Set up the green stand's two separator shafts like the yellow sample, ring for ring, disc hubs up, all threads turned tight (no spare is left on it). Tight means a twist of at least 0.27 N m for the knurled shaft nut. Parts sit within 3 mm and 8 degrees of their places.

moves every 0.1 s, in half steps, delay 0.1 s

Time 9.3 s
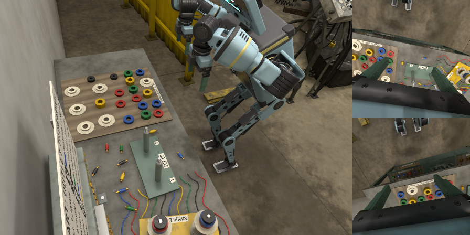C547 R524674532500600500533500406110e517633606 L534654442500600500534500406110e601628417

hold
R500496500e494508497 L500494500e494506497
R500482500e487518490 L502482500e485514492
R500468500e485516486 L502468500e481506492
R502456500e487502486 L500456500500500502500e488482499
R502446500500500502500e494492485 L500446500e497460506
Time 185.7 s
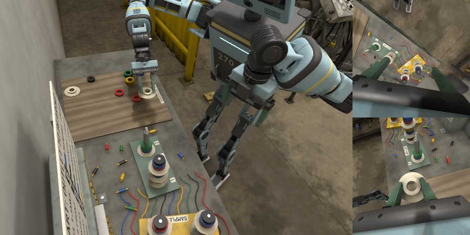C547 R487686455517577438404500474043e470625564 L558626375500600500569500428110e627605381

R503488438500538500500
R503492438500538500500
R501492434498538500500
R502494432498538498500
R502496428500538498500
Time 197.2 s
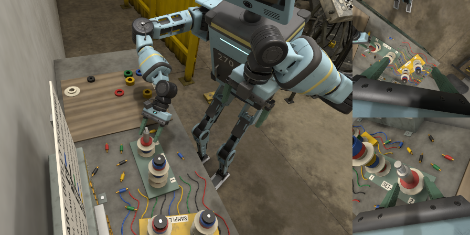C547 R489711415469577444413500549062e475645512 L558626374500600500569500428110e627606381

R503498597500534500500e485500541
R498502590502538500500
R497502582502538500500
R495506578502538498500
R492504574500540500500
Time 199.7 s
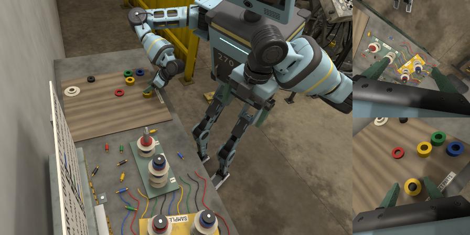C547 R481719500438577515524500597062e468651546 L558626375500600500569500428110e627606381

R498542498
R500532500
R500520500
R500510500
hold
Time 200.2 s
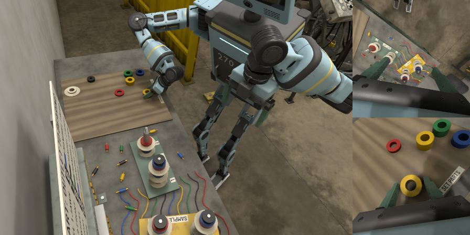C547 R481728500438577516524500597062e469656545 L558626375500600500569500428110e627606381

hold
R500500500500500500460
R500500500500500500460
R500500500500500500460
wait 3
R500500500500500500460
R500500500500500500490
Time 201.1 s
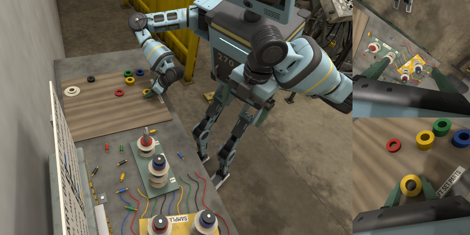C547 R481728500438577516524500597048e469656545 L558626375500600500569500428110e627606381

R500500500500500500490
R500500500500500500490
R500498498
R502488486
R501476470500498500500
R502460448500492498500
R504444430500484500500
R507438420500476500500e502460450
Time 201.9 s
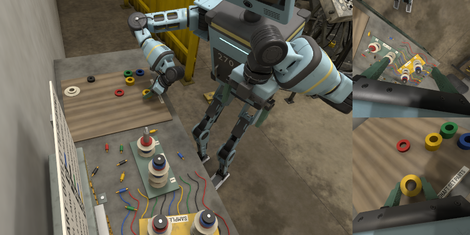C547 R481721491438577513520500598048e469654540 L558626375500600500569500428110e627606381

R507440418500470500500e503458454
R505444422500466500500e502458468
R504448430500464500500e502462478
R503452434500464500500e502464484
R505456434498464500500e504466486
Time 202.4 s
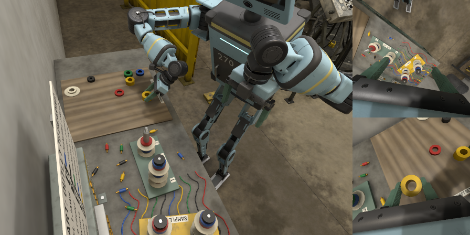C547 R483706470437577494490499599048e469643530 L558626375500600500569500428110e627606381

R505460436498464500500
R503460436500464502500
R503462438500464502500
R505464436500464500500
R505466434500464500500
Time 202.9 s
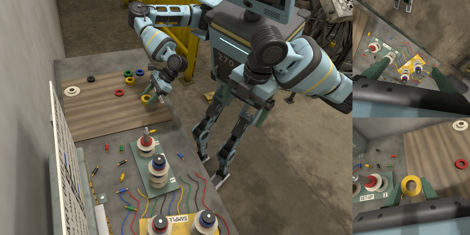C547 R484695452442577473457499590048e470635527 L558626375500600500569500428110e627606381

R505468434498464500500e505478491
R506470432498464500500
R506472428500466500500
R507474420500466500500
R508480414500464500500
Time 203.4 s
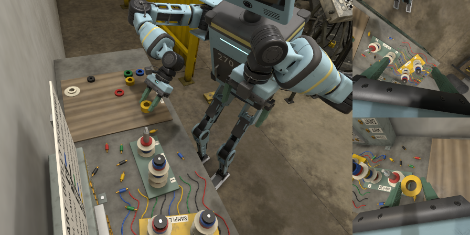C547 R485687433455577455429499571048e471630523 L558626375500600500569500428110e627606381

R508488408500466500500e517496458
R509496406498470500500e520500452
R506502426498478500500
R505506454500488500500
R502502478500494500500
